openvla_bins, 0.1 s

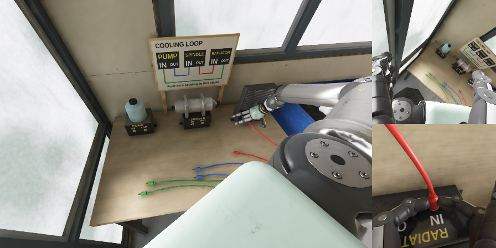R 387 -24 921, -22 37 90, -97 6 -26, 9, tips 0 -16 129, 23 97 134, 0 12 131, -23 104 128. L -264 43 -108, -30 -14 94, 70 -70 12, 126, tips 0 76 145, 23 -74 147, 0 -74 147, -23 -74 147. Base. Head -36 49. Camera 1569, 0 -66 -75

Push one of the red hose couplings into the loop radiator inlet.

128 128 128 128 128 128 0 128 128 128 128 128 128 128 128 128 128 128 128 128 128 128 128 128 128 255 128 128 128 128 128 128 128 128 128 128 128 128 128 128 128 128 128
